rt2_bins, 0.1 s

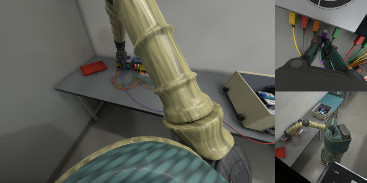R 858 -257 56, -1 1 -100, -68 -73 0, 12. Base. Head -27 46. Camera 122 -37 526, 62 -31 -72, -45 -89 0

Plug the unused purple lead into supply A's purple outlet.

0 129 126 128 128 128 126 255 128 128 128 128 128
